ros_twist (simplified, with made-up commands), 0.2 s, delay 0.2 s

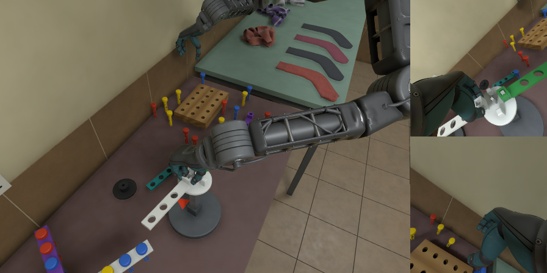R 282 -209 248, 0 0 -100, 57 -82 0, 60, tips 15 9 124, 21 84 125, 4 84 125, -12 85 122. L 530 325 239, 9 5 -99, -48 88 0, 18, tips 14 -31 124, 23 -64 125, 6 -65 125, -11 -43 55. Base. Camera 668 667 797, -32 -59 -74, -89 46 2

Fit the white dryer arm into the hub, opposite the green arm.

right_twist: {linear: {x: 0.000, y: 0.000, z: 0.000}, angular: {x: 0.00, y: 0.00, z: 0.00}}
right_gripper: {position: 0.060}
right_thumb: {thumb_x: 0.000, thumb_y: 0.000, thumb_z: 0.000}
right_index: {index_x: 0.000, index_y: 0.000, index_z: 0.000}
right_middle: {middle_x: 0.000, middle_y: 0.000, middle_z: 0.000}
right_ring: {ring_x: 0.000, ring_y: 0.000, ring_z: 0.000}
left_twist: {linear: {x: 0.001, y: 0.001, z: -0.035}, angular: {x: 0.00, y: 0.00, z: 0.00}}
left_gripper: {position: 0.003}
left_thumb: {thumb_x: -0.003, thumb_y: 0.052, thumb_z: 0.022}
left_index: {index_x: 0.007, index_y: -0.030, index_z: 0.012}
left_middle: {middle_x: 0.003, middle_y: -0.027, middle_z: 0.012}
left_ring: {ring_x: 0.000, ring_y: 0.000, ring_z: 0.000}
cmd_vel: {linear: {x: 0.000, y: 0.000}, angular: {z: 0.00}}
